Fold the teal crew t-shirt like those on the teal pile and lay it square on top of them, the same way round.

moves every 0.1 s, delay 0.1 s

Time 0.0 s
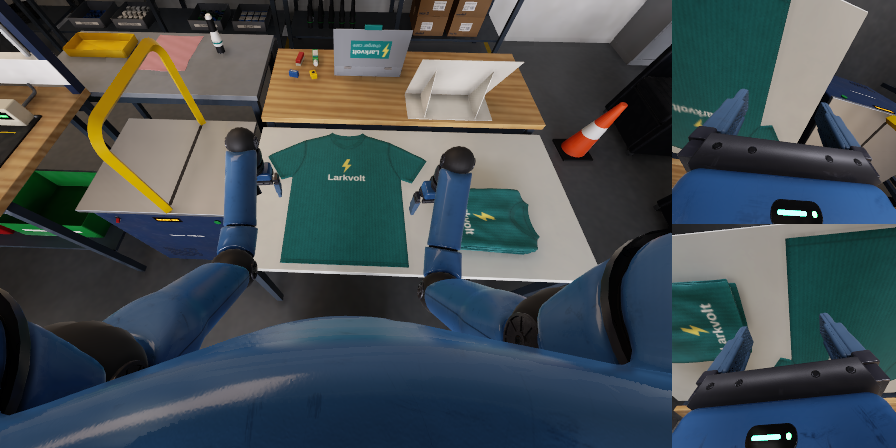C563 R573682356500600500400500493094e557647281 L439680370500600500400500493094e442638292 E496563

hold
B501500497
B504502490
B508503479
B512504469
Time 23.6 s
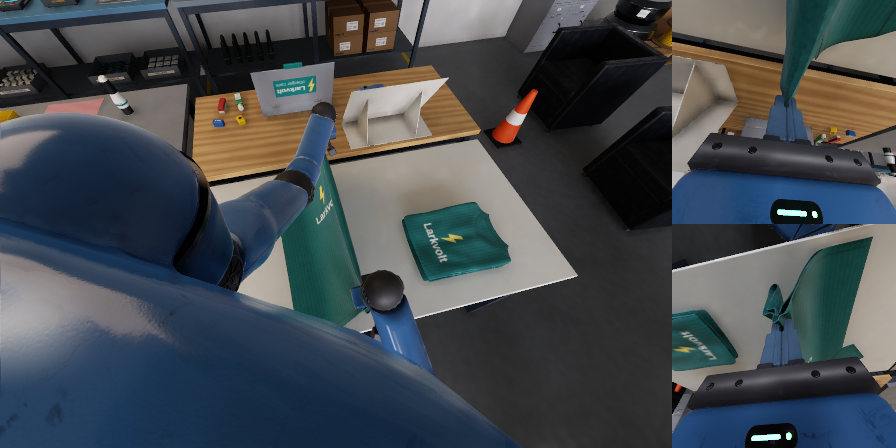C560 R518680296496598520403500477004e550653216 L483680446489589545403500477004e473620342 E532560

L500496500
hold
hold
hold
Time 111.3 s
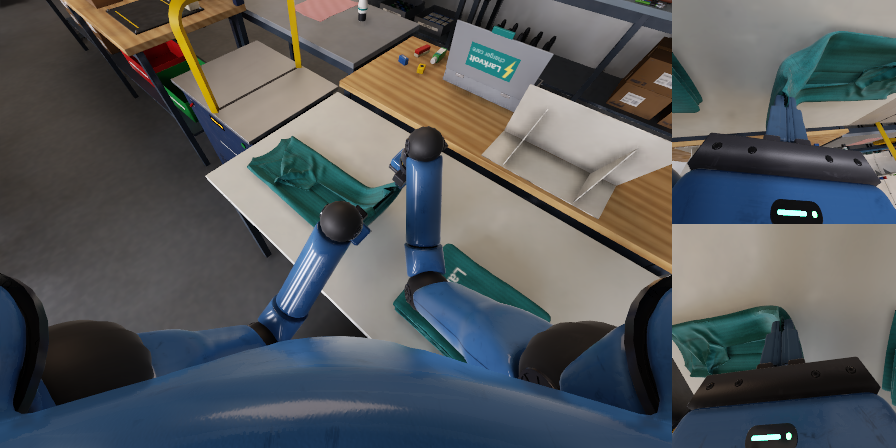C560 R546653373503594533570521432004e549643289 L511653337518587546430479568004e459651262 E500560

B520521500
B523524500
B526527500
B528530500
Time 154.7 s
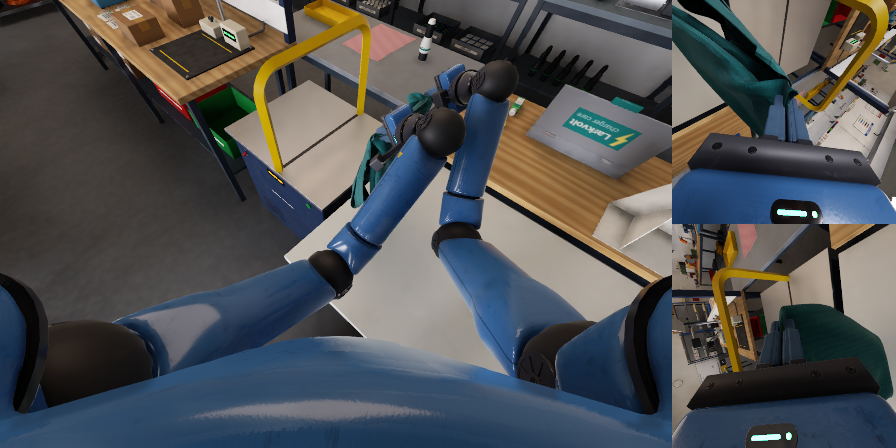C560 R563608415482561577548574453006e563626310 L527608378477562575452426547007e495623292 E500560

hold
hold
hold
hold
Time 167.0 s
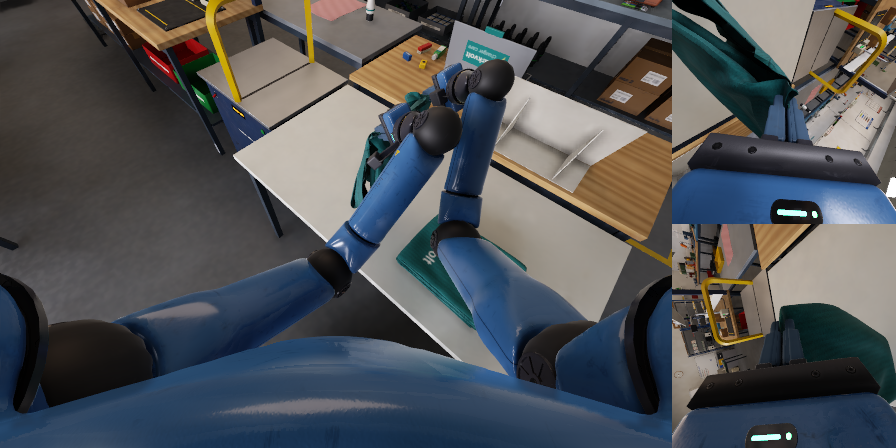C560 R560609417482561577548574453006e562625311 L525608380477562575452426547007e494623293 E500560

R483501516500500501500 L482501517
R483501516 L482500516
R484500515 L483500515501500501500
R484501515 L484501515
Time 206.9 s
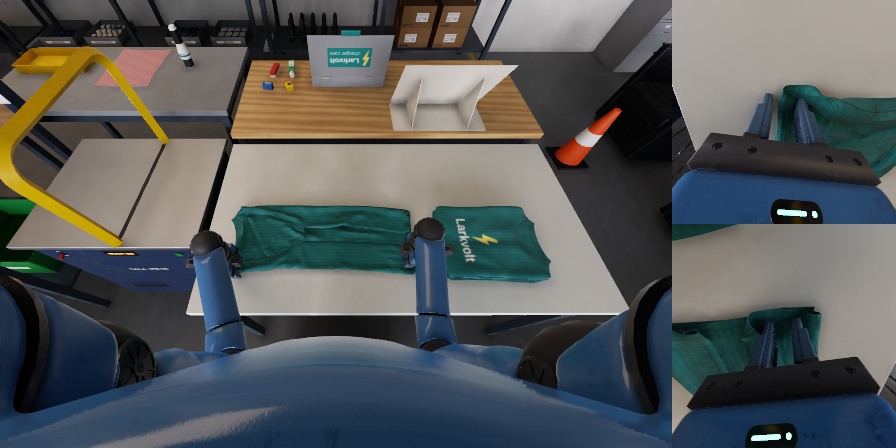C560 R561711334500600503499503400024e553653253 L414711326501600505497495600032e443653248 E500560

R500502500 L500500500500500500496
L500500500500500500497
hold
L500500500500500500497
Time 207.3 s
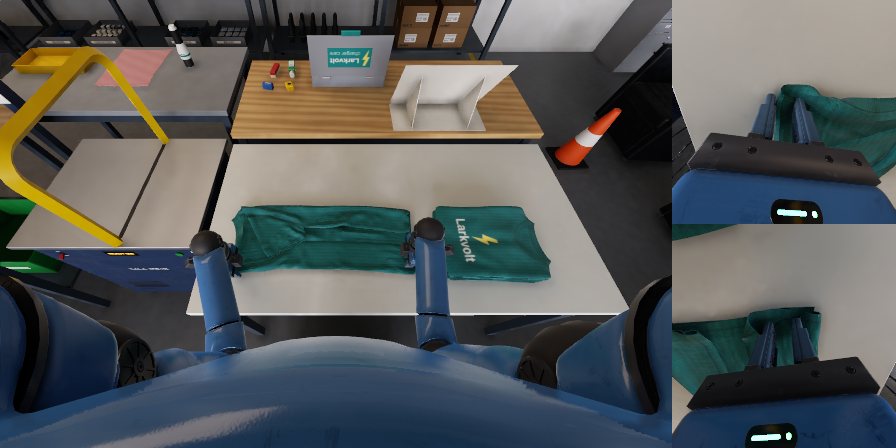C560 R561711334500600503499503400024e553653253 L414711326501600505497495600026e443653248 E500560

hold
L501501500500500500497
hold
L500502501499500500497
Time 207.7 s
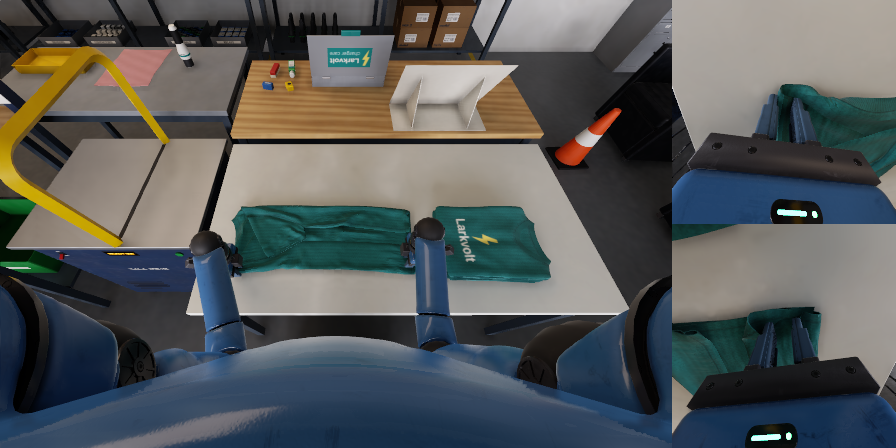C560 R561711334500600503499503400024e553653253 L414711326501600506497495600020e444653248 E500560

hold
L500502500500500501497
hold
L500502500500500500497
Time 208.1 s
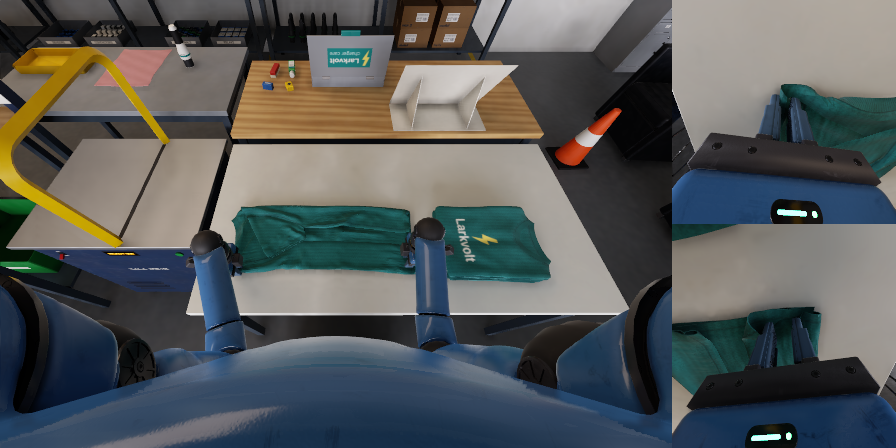C560 R561711334500600503499503400024e553653253 L414711326500600505497495600015e443653249 E500560

hold
L500503500499500500497
hold
hold
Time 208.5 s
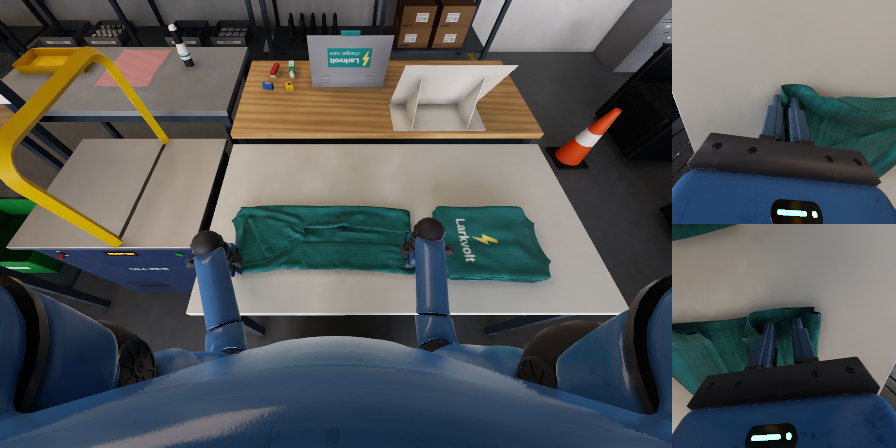C560 R561711334500600503499503400024e553653253 L414711326500600505497495600010e443653249 E500560

L500502499500500500497
L500503500
hold
hold
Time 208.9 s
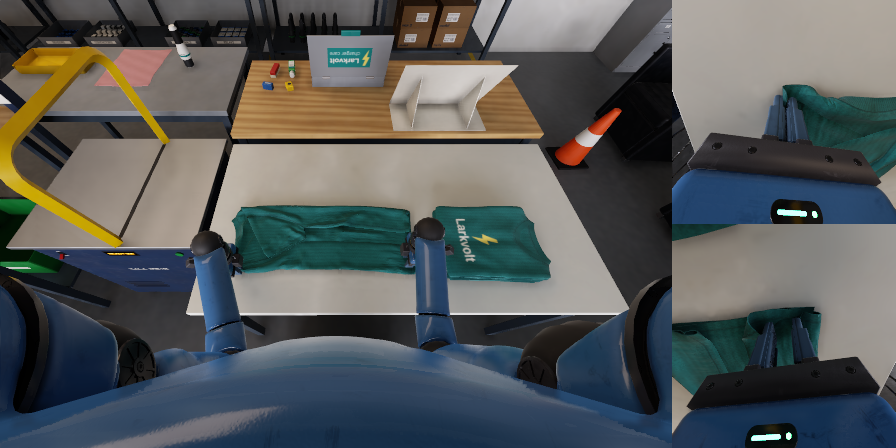C560 R561711334500600503499503400024e553653253 L414711326500600506497494600006e443653249 E500560

L500502501
hold
L500503501
L500503501
L500503502
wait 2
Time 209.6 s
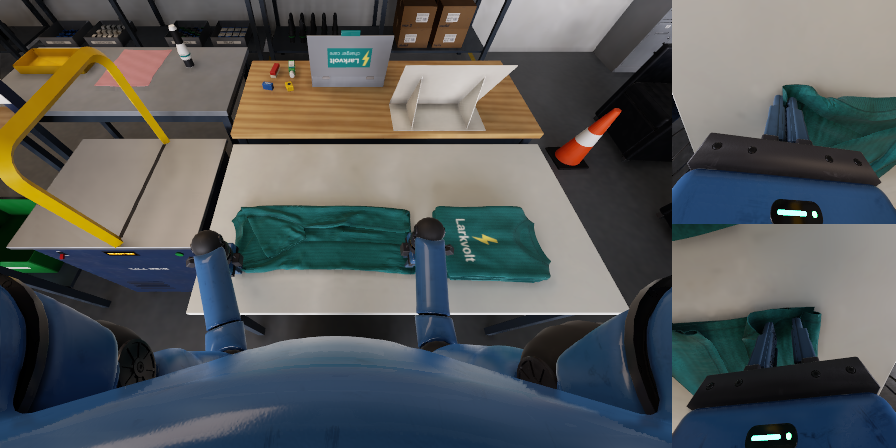C560 R561711334500600503499503400024e553653253 L414711327500600506497495600006e443653249 E500560

L500502501
L500503501
L500503502
hold
hold
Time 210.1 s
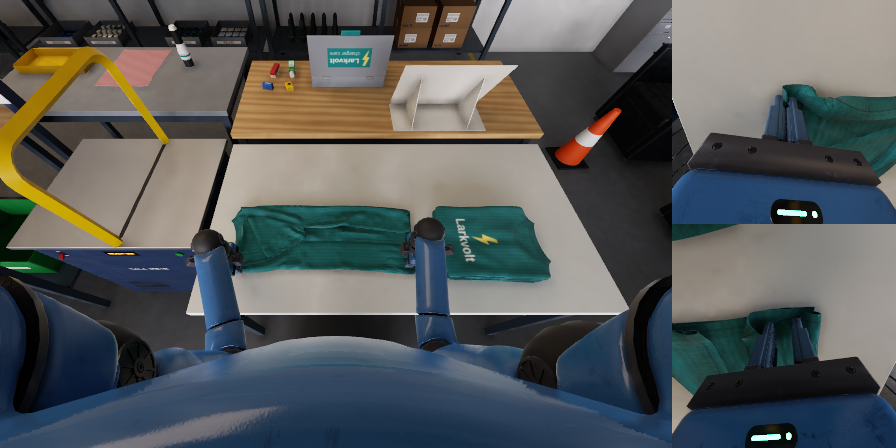C560 R561711334500600503499503400024e553653253 L414711327500600506497495600006e443653249 E500560

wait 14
L499499501
L498493502
L497489502501500501500
L497487502502501501495
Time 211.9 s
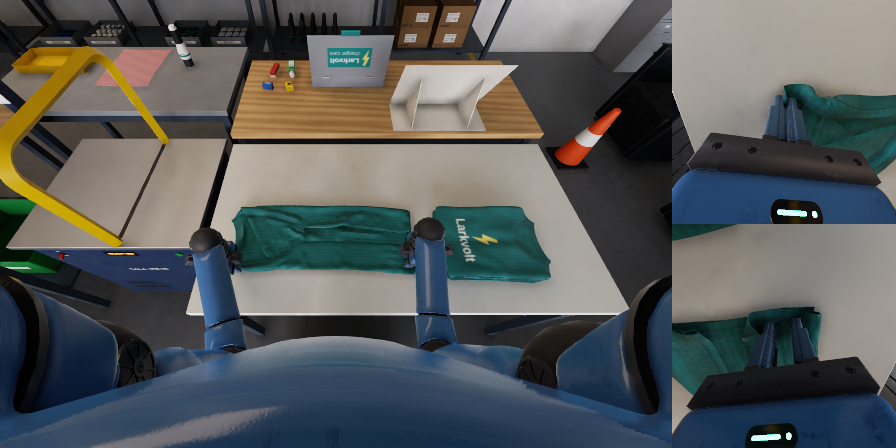C560 R561711334500600503499503400024e553653253 L414709327500600506497494600005e443653250 E500560

L497486502502501500500
L497485502
L497484503501501500500
L497485503502501500500
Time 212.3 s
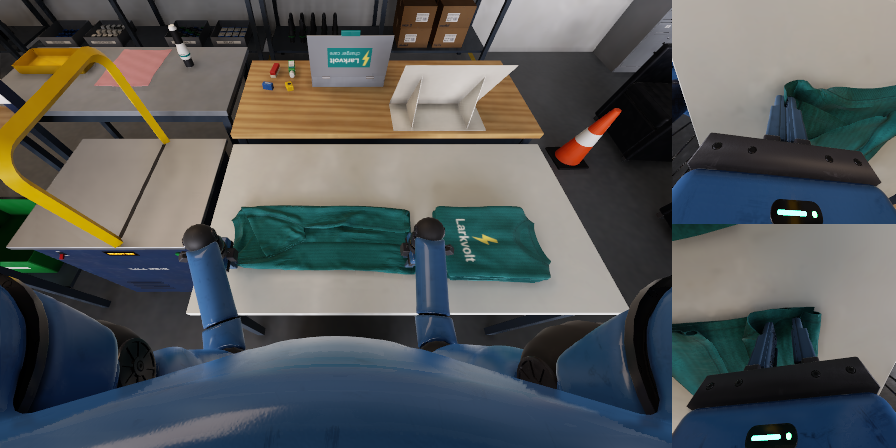C560 R561711334500600503499503400024e553653253 L412703328500600508498492600003e443653250 E500560

L497485502502501500500
L497485502502501500500
L497485503
L497486502501500500500
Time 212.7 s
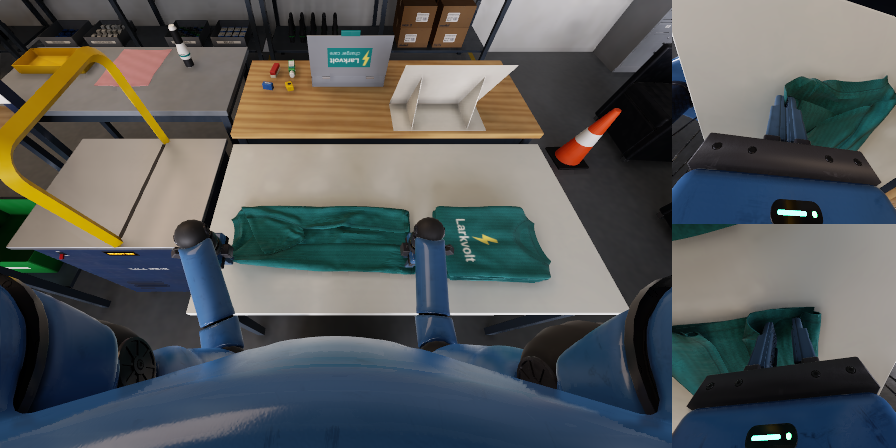C560 R561711334500600503499503400024e553653253 L411696329500599511500489599003e443653250 E500560

L497487502502500500500
L498489502
L499493501
L499498501
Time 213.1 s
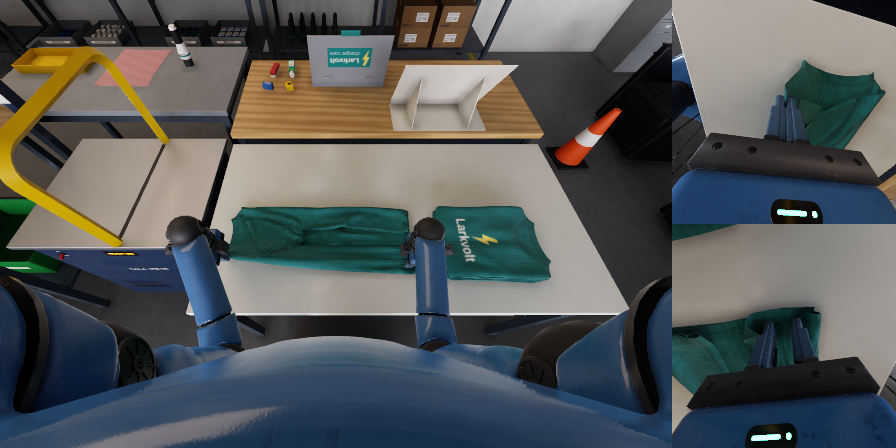C560 R561711334500600503499503400024e553653253 L410691330500599513500487599003e442653251 E500560

hold
hold
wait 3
L500504499501501501500
L500507498502501501500
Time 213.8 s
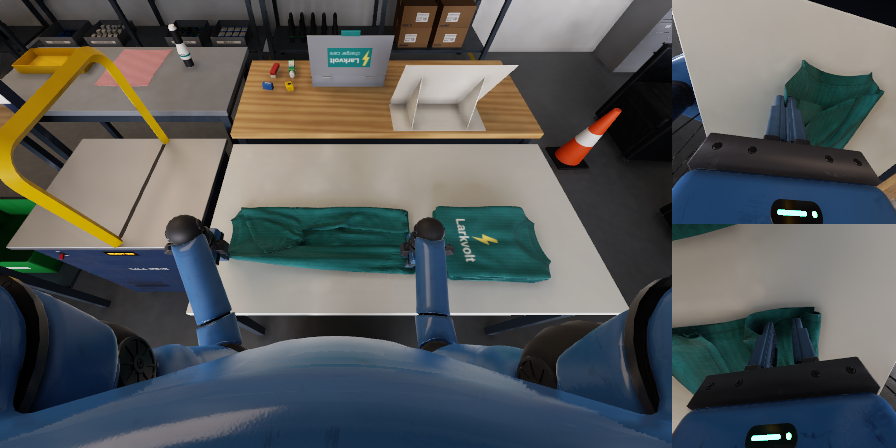C560 R561711334500600503499503400024e553653253 L410691330500599513500487599003e442653252 E500560

L499509497503500500500
L499510497503500500500
L499512497503500500500
L499512498503500500500
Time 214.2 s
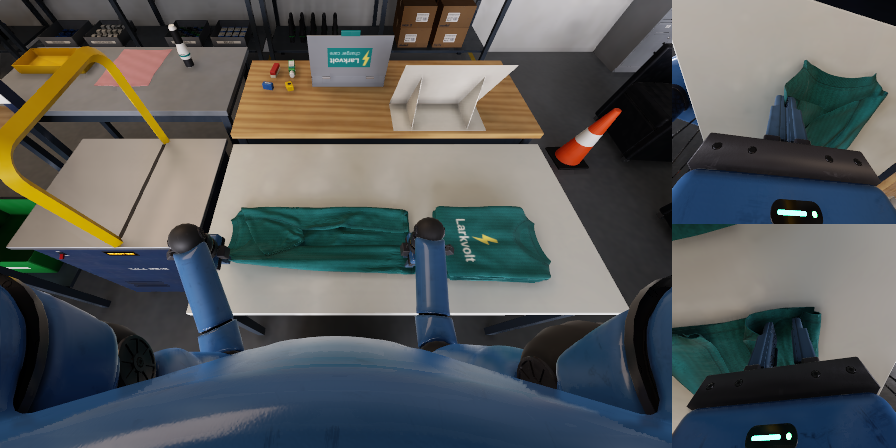C560 R561711334500600503499503400024e553653253 L410695328500598517501483598003e443653248 E500560

L499511498503500500500
L499511498503500500500
L499512499504500500500
L500512499505500501500
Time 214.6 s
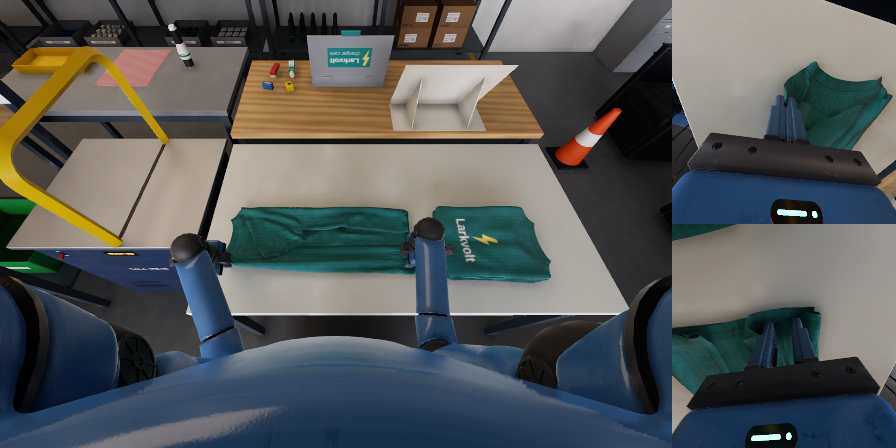C560 R561711334500600503499503400024e553653253 L409701328500598522501478598003e445653245 E500560

L500511499505500501500
L499510499504500500500
L499510499504500500500
L499509500504500500500
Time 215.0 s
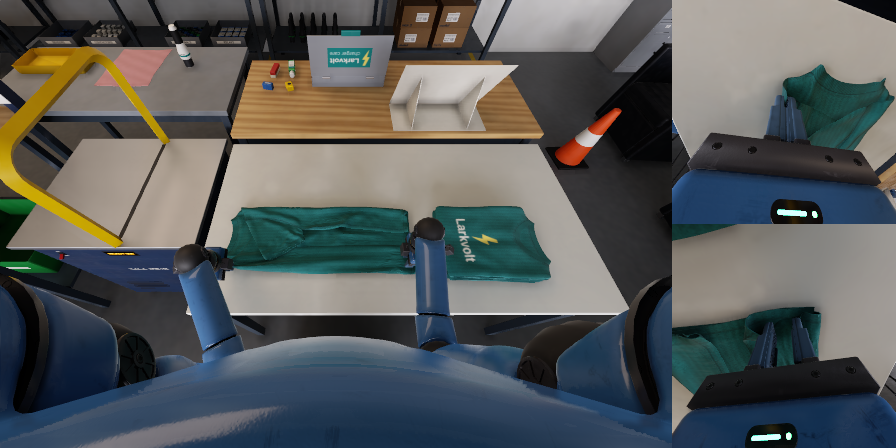C560 R561711334500600503499503400024e553653253 L409706327500596528501472596003e447653241 E500560

L500505500503500500500
L500502500
hold
hold
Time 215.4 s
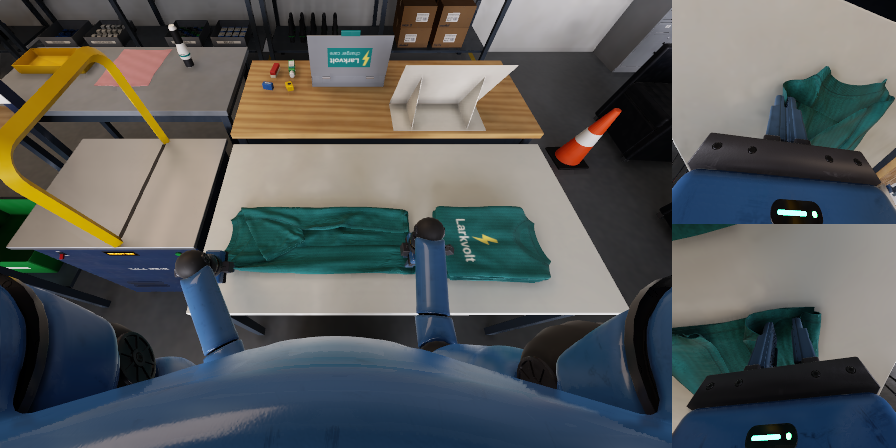C560 R561711334500600503499503400024e553653253 L409708327500595531501469595003e448653239 E500560

L500499501
hold
L500500502
L500500502
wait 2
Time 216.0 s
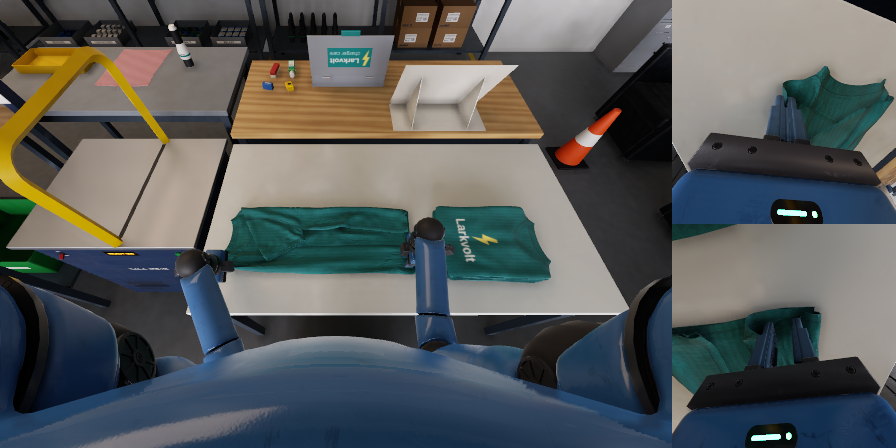C560 R561711334500600503499503400024e553653253 L409708327500595531501469595003e448653239 E500560

hold
L500500500500500500523
hold
hold
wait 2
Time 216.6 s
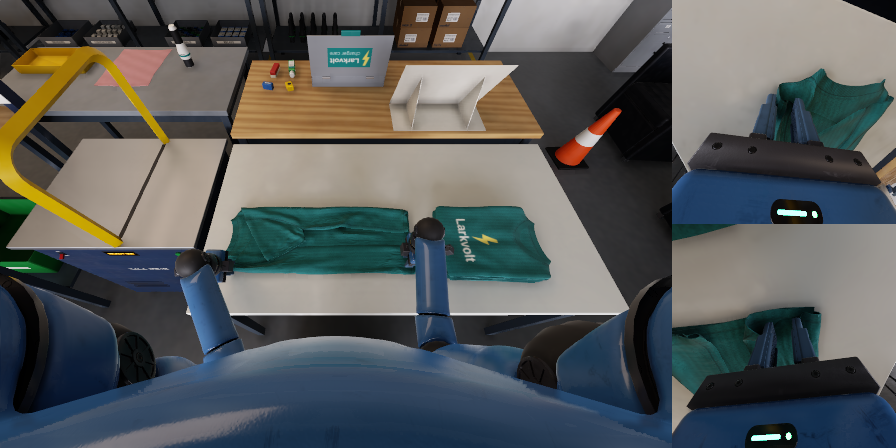C560 R561711334500600503499503400024e553653253 L409708327500595531501469595026e448653239 E500560

hold
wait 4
R500497500 L501496499
R500489500501500500500 L501490497499500500500
R501483500502500501500 L500485495498500500500
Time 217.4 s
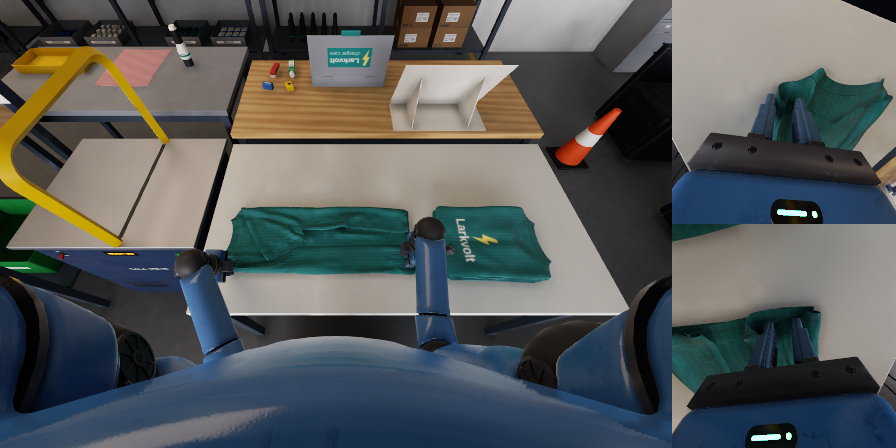C560 R561710334500600503499503400024e553653253 L409706327500595531501469595026e448653239 E500560

R501480499 L500484494498500500500
R501479499501500500500 L500484494498500500500
R500479500502500500500 L500484494498500500500
R500479500502500500500 L499482496499499500500
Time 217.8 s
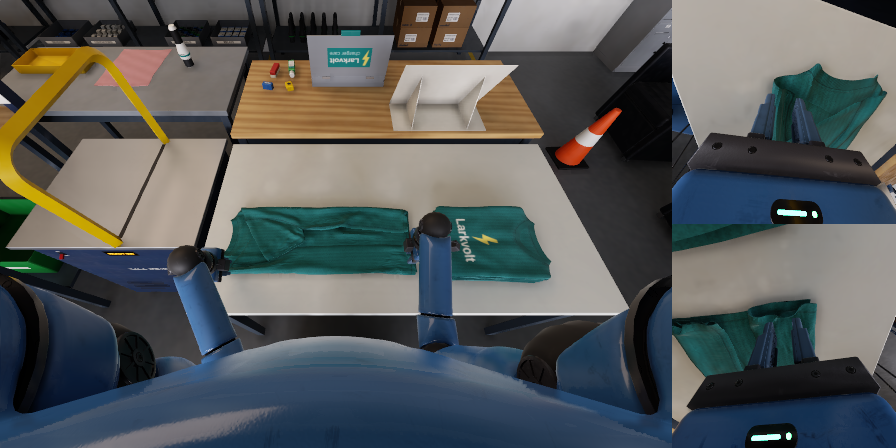C560 R561701334500600506499506400024e553653252 L409699324500596528501472596026e448653239 E500560

R501477500503500500500 L500478498499497499500
R501475500504500500500 L500475500500497499500
R500474500505500500500 L500474500500497499500
R500474500505500500500 L500474500500496499500
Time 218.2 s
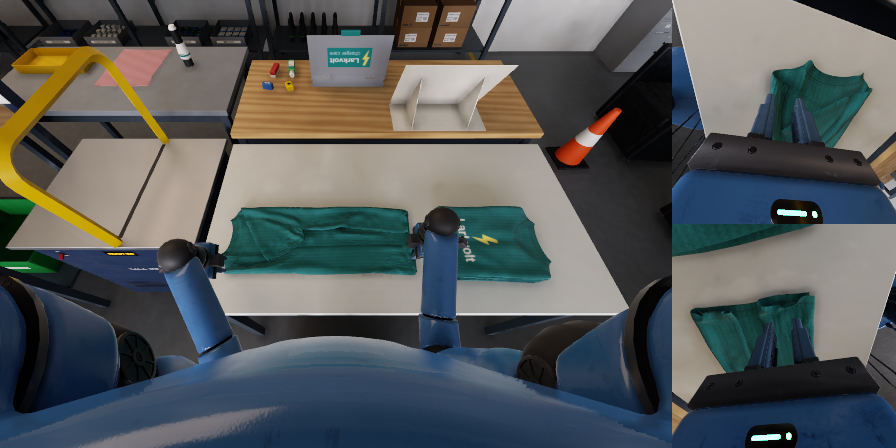C560 R561690334500599512499512401024e553653251 L409689323500596528497472596026e448653240 E500560

R500474500504500500500 L500474500500496499500
R500480500503500500500 L500481500
R500491500 L500491500500499499500
L500498500
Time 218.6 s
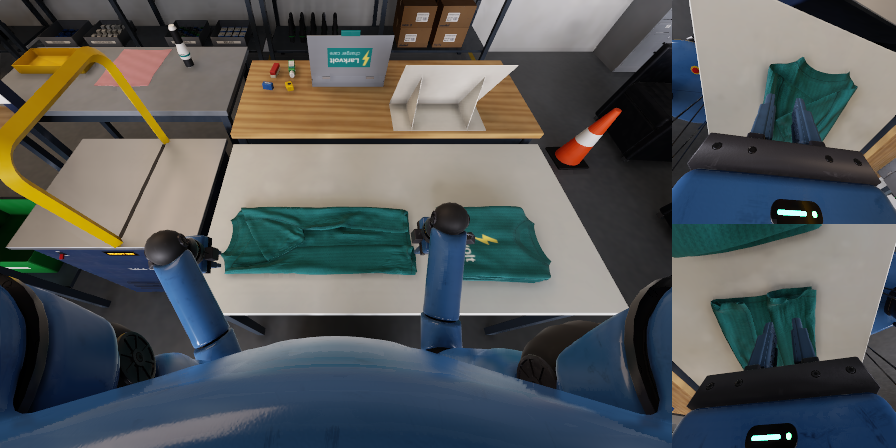C560 R561680334500598518499518402024e553653250 L409680323500596528492472596026e446653243 E500560

hold
hold
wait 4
L500500499 B499498501
B498494505
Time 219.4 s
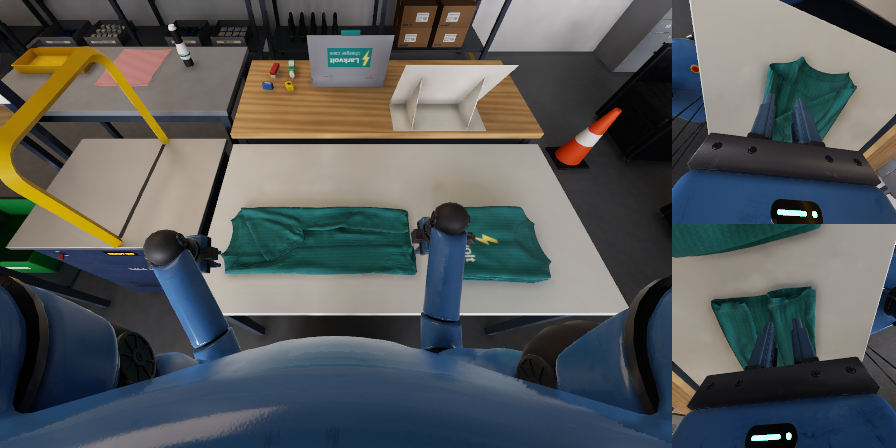C560 R561680334500599517499517401024e553653250 L409680323500596528492472596026e446653243 E500560

B498489511
B497483517
R502500500 B495478522
B494472527
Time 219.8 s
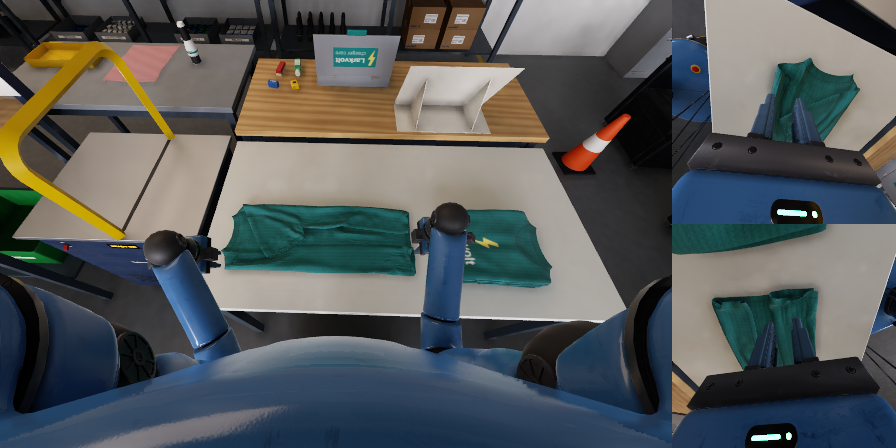C560 R562680334500599517500517401024e552653250 L409680323500596528492472596026e446653243 E500560

L501499500 B493468532
B492463536
B492459540
B492456544
